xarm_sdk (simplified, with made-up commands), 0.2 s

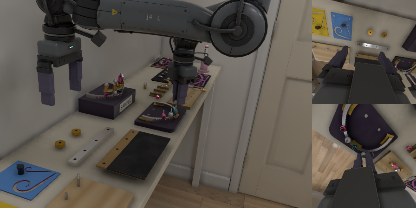R 233 -92 883, 0 0 -100, 77 -64 0, 14. L 426 269 991, 0 0 -100, 0 -100 0, 94. Base. Camera 29 817 1247, 27 -88 -38, -94 -33 8
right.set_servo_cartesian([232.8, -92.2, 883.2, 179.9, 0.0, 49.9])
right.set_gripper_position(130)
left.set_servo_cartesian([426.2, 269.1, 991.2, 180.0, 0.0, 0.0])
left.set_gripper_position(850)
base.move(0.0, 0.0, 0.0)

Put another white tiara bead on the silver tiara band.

right.set_servo_cartesian([232.8, -92.2, 877.2, 179.9, 0.0, 49.9])
right.set_gripper_position(2)
